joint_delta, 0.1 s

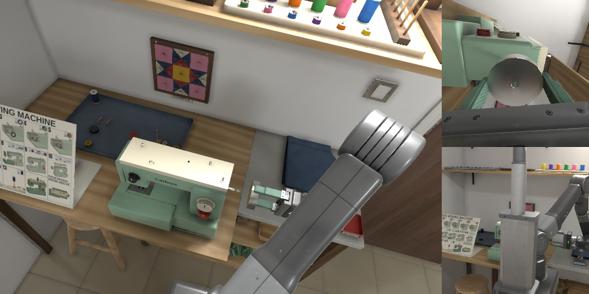R joints 32 59 89 63 106 -72, 423 -39 205, 1 100 0, -17 1 99, 83. Torso joints 525. Base. Camera -3 54 892, 64 5 -77, 22 -97 12

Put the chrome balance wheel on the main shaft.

R501501501502501498490 B500500500
